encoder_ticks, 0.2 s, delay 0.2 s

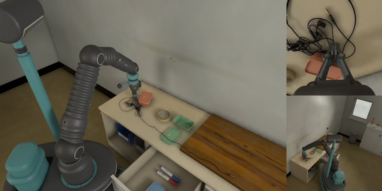R joints -60 32 99 0 48 47, 346 496 422, 0 0 -100, -23 97 0, 0. Torso joints 89. Camera 399 -596 1282, 0 79 -61, 100 -4 -4
1365,2416,3174,2049,2598,2580,0,89

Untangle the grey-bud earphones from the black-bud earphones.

1367,2416,3179,2049,2595,2579,26,89
